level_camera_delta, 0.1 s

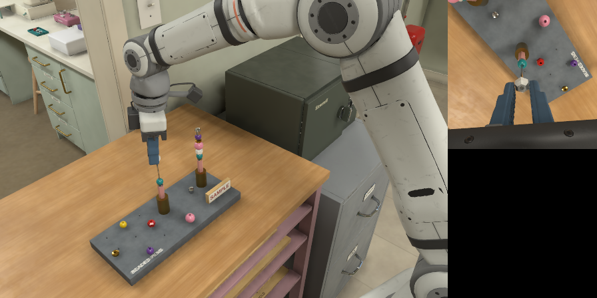R -160 496 650, -8 100 -2, 25 0 -97, 17. Camera 688, -1 60 80, 100 2 0

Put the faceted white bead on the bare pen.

R500521500500500500496
